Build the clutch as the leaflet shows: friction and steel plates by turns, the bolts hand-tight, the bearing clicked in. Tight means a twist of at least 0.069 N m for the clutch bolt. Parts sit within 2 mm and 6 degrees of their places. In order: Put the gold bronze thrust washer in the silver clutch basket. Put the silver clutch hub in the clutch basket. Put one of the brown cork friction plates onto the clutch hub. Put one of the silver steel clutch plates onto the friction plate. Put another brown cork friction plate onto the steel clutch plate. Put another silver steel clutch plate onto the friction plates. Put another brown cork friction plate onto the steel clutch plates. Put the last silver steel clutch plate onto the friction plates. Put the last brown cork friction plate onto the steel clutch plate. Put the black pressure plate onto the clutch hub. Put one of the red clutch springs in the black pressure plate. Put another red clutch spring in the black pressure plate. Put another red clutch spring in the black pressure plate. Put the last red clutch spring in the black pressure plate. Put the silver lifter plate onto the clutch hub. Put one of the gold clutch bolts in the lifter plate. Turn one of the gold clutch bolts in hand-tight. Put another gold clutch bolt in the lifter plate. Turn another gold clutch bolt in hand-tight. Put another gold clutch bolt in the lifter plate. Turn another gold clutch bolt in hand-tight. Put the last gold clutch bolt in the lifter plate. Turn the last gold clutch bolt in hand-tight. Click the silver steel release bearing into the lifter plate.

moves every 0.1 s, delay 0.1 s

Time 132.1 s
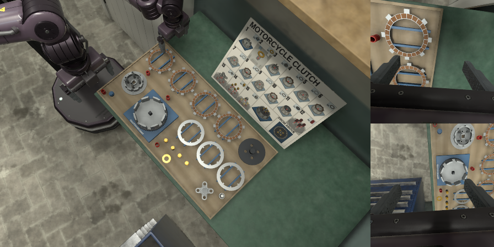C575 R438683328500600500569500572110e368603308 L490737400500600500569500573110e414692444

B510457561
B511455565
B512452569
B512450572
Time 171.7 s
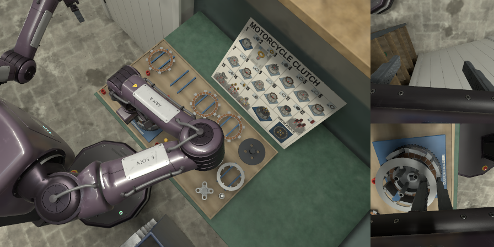C575 R460741321500600500426500433015e510643276 L393736434500600500461500592110e359710355

R500514499
R500512499
R499508499
R499504499500500500514
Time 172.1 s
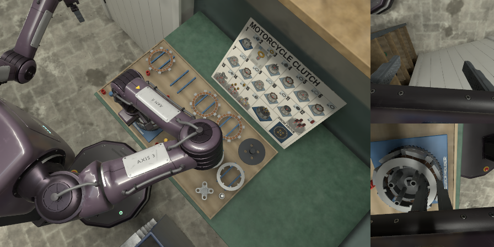C575 R460747321500600500426500433015e509647277 L393736434500600500461500592110e359710355

R500501499500500500507
hold
hold
hold
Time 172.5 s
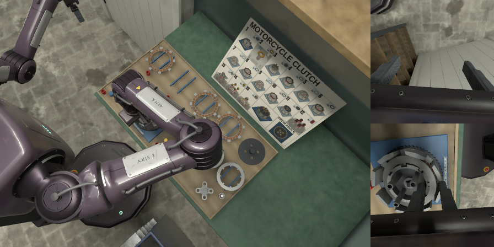C575 R460748321500600500426500433029e509648277 L393736434500600500461500592110e359710355

hold
hold
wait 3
R499490499
R499482499e501488498 Le502499503
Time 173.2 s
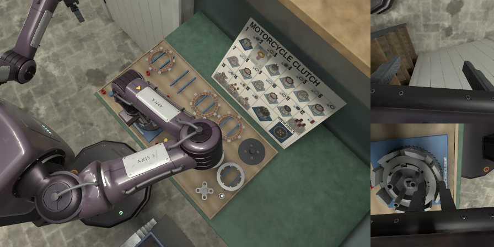C575 R460748321500600500426500433022e509647277 L393736434500600500461500592110e359710355

R499480498e500486499
R498484496
R495498494
R494512492500500500514
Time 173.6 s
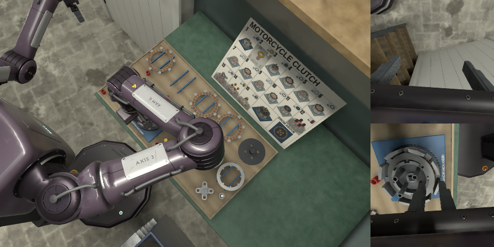C575 R459741321500600500426500433022e510643276 L393736434500600500461500592110e359711356

R494516493
R496512495
R498506497
R499502499
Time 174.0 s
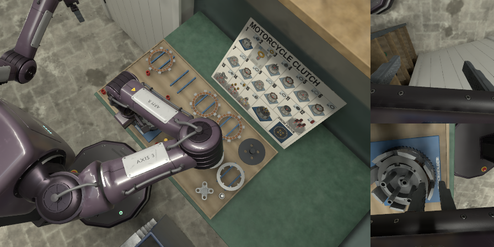C575 R457746318500600500426500433023e509647277 L393736434500600500461500592110e359711356

R502501502
R505502503
R505505503
R503507502
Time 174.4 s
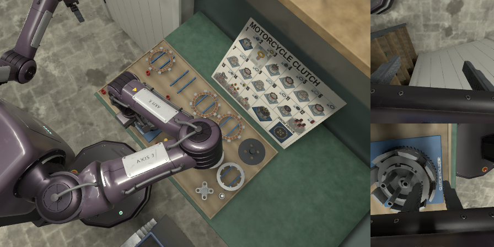C575 R458747319500600500426500433036e509647277 L393736434500600500461500592110e359711356

R501506500
R499505499
R499503498
R498501497
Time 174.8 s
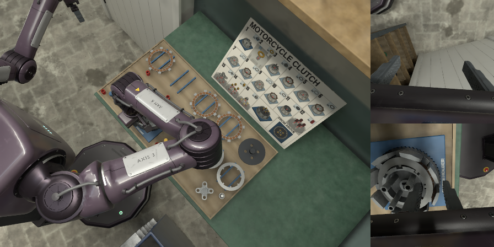C575 R459750320500600500426500433036e509649277 L393736434500600500461500592110e359711356

hold
R498499497
hold
R499500498
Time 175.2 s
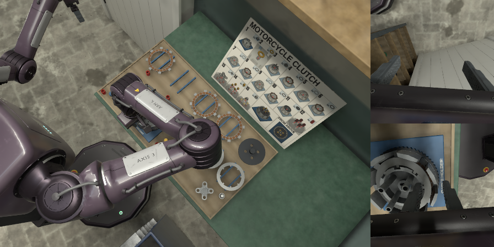C575 R458750319500600500426500433036e509649277 L393736434500600500461500592110e359711356

hold
hold
R499489499
R500478499
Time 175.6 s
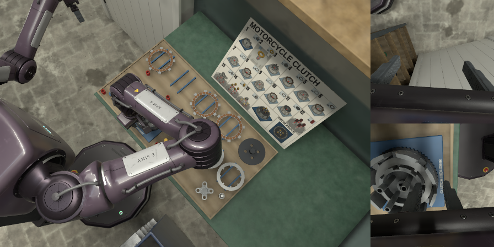C575 R458750319500600500426500433036e509649277 L393736434500600500461500592110e359711356

R504465500e503479492
R510457501500500500494e504469487
R521460504e504468482
R532469506e502470480
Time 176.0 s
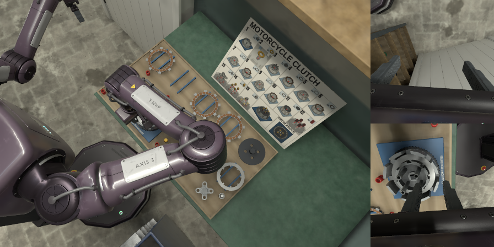C575 R461734320500600500426500433036e510640274 L393736434500600500461500592110e359710355

R541485508500500500504e503480479
R546501510e503496484
R547513510e503507491
R545520510 L500499499
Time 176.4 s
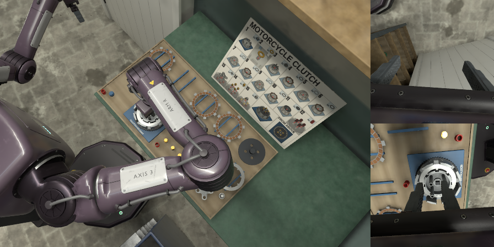C575 R480730324500600500426500433030e512632265 L393736434500600500461500592110e359710356

R542525508
R540527508
R539529508
R536530507
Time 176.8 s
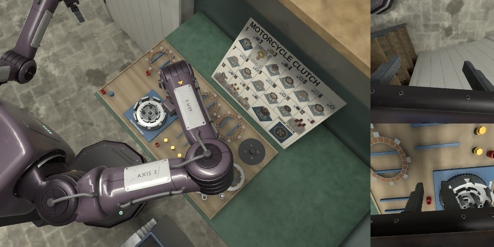C575 R499741328499600500426499433030e513637263 L393736434500600500461500592110e359710355

R530526506
R524521505
R516515503
R509509502
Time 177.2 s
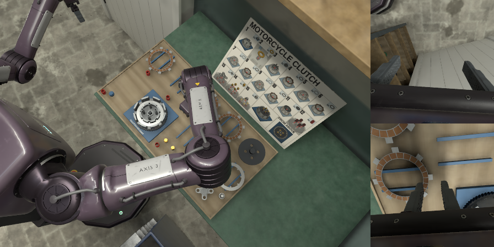C575 R512753331500600500426499433030e512643267 L393736434500600500461500592110e359710355

R503503501
R500500500
hold
hold
hold
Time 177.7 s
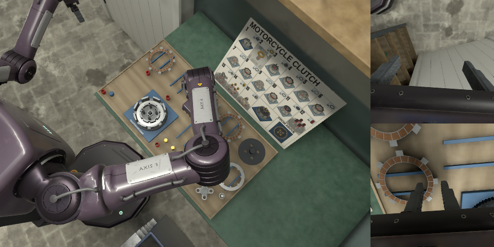C575 R513754331500600500426500433030e512644268 L393736434500600500461500592110e359710355

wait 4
R499505499
R499511499
R499513499
R499511499
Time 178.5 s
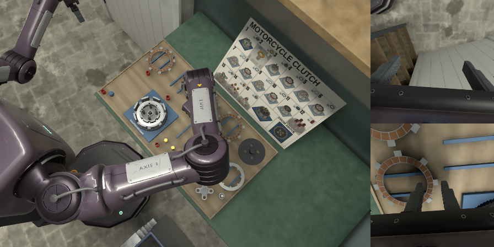C575 R513757331500600500426500433030e512646269 L393736434500600500461500592110e359710355

R499508499
R499504499
R500501499
hold
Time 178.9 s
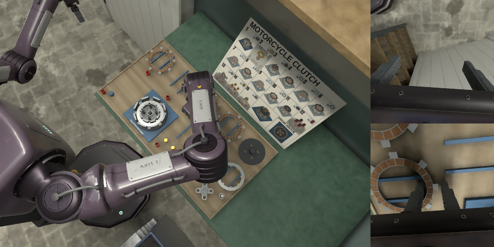C575 R513761331500600500426500433030e512648270 L393736434500600500461500592110e359710355

hold
R499499499500500500470
hold
hold
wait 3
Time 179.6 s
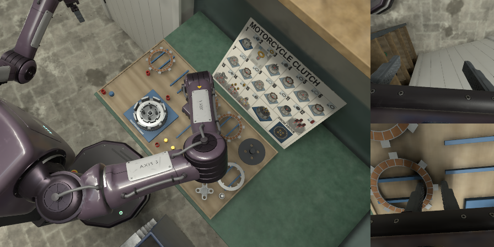C575 R513761331500600500426500433022e512648270 L393736434500600500461500592110e359710355

hold
hold
R499492499
R497483499
R489474497
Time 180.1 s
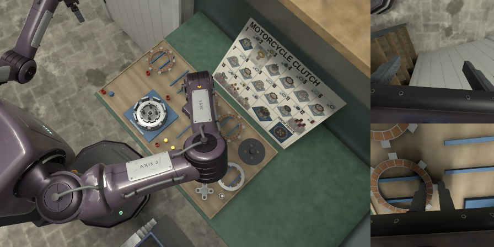C575 R513760331500600500426500433020e512647270 L393736434500600500461500592110e359710355

R479468494
R468468492e501485493
R460473491e500485496
R455479490
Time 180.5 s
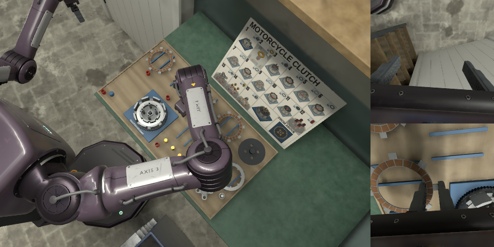C575 R502746329500600500426500433020e513640264 L393736433500600500461500592110e359711355

R453482489
R452486489
R451489489
R451492489
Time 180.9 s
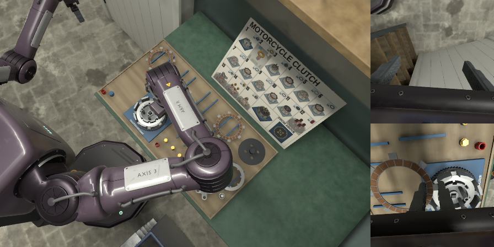C575 R482739325500600500426500433020e512638266 L393736434500600500461500592110e359711356

R452495489e494499521
R459500490e494500521
R468504492
R479507495
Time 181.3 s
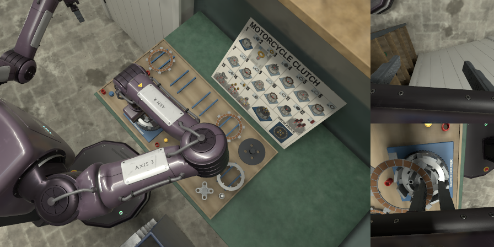C575 R464737321500600500426500433020e510638273 L393736434500600500461500592110e359710356

R489508497
hold
hold
hold
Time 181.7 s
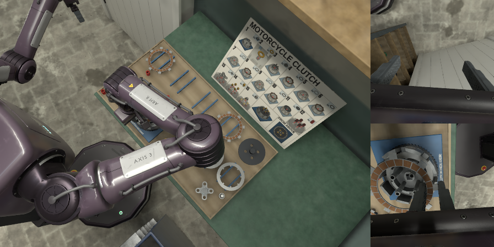C575 R458740320500600500426500433020e509640277 L393736434500600500461500592110e359710355

hold
R499507498500501500500
R499515498
R499516498
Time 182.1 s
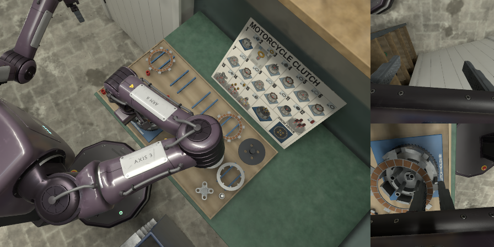C575 R458741320500600500426500433020e509641277 L393736434500600500461500592110e359710355

R500514499
R500511499
R500508499
R500505499
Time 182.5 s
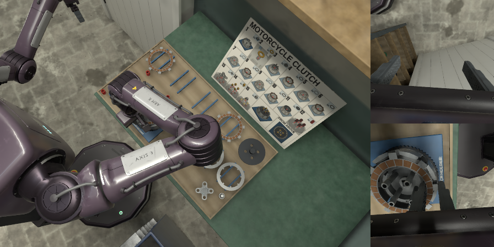C575 R458748320500600500426500433020e509646279 L393736434500600500461500592110e359710355

R500504499500500500514
R500502499500500500507
hold
hold
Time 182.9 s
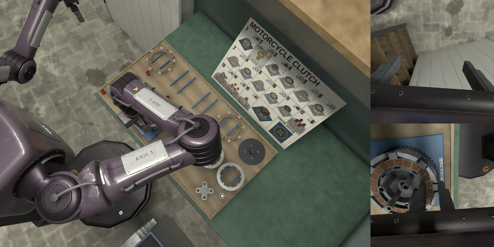C575 R458750320500600500425500433023e509646279 L393736434500600500461500592110e359710355

hold
hold
R500500499
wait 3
R500490499
R500479498e501485497
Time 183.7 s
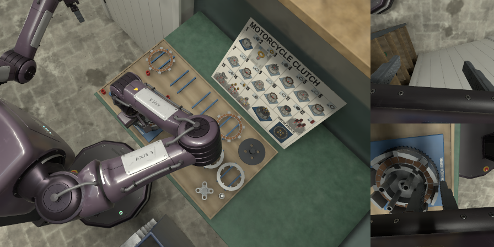C575 R458750320500600499425500433027e509646278 L393736434500600500461500592110e359710355

R504467497
R510459496
R521460492
R532467489e507476463
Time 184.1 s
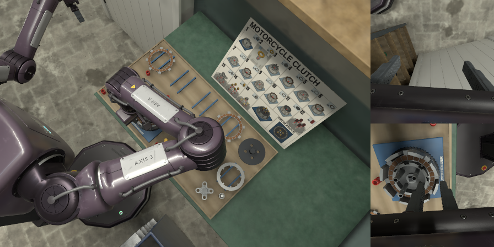C575 R460737319500600500425500433027e510638274 L393736434500600500461500592110e359710355

R541480486500500500500e504479461
R545491485e505491458
R547501485e505503460
R547509485e503508467
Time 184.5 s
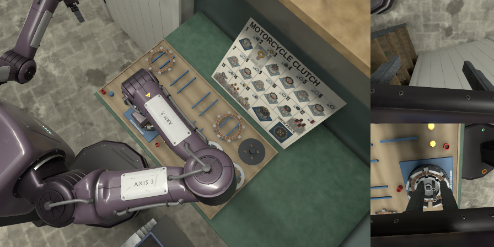C575 R477727314500600500425500433027e513631255 L393736434500600500461500592110e359710356

R546514485e502513471
R545516485
R544519485
R543520486
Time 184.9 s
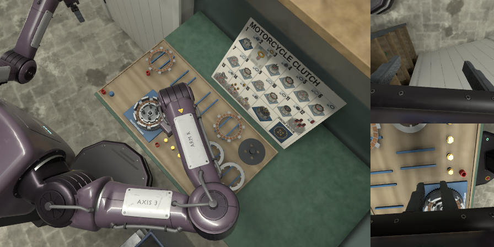C575 R498733307499600500426499433027e514636241 L393736434500600500461500592110e359710356

R542522487
R541523487e500514495
R540523487e501516495
R538523488e501511499
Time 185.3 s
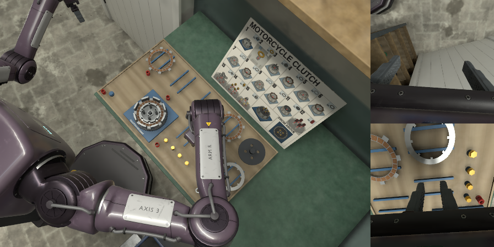C575 R519744301499600500426499433027e513643234 L393736434499600500461500592110e359710355

R533521489500499499500
R526517492
R517511495
R509507496
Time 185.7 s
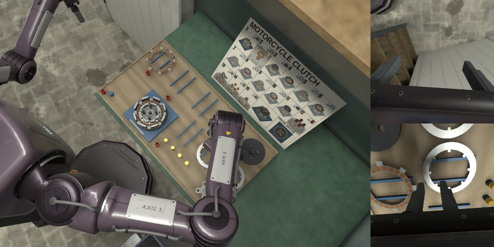C575 R532753297500600500426499432027e514645236 L394736433499600500461499592110e359710355

R504502498
hold
hold
hold
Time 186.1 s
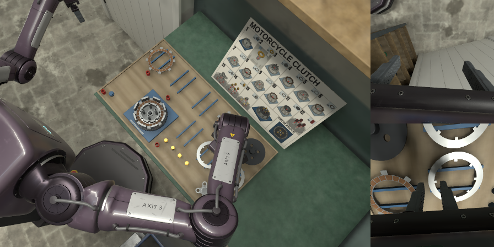C575 R535755296500600500426500433027e514646236 L393736433499600500461500592110e359710355

hold
R498505500
R498510500
R498511499
R499510500
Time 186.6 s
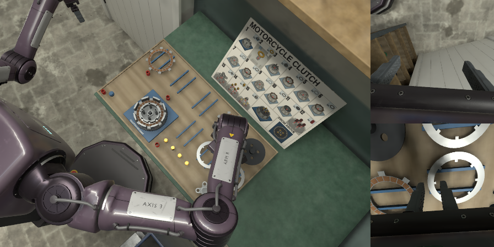C575 R535757296500600500426500433027e514646237 L393736433499600500461500592110e359710355

R499507500
R499504500
hold
hold
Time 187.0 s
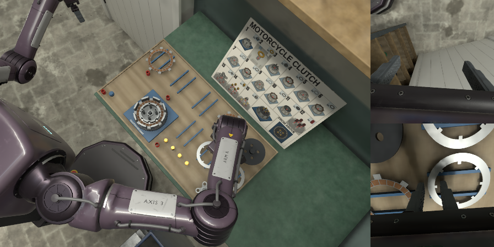C575 R535761296500600500426500433027e514648239 L393736434499600500461500592110e359710355

R499499499501500500474
hold
hold
hold
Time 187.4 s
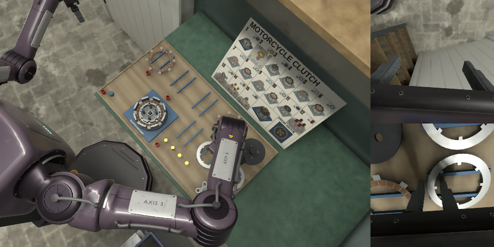C575 R535761296500600500426500433027e514648238 L393736434499600500461500592110e359710355

hold
hold
hold
hold
R498491500
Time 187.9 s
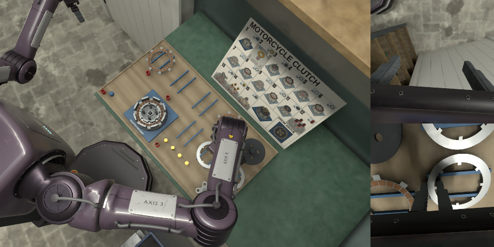C575 R535761296500600501426500433015e514648238 L393736434499600500461500592110e359710355

R496483502
R486477508
R475474515
R466475521e501490512
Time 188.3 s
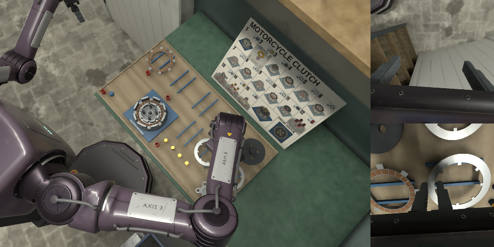C575 R531754298500600501426500433015e514646236 L394736433499600500461499592110e359710355

R461478525499500500500
R459481527
R459484527
R458486526
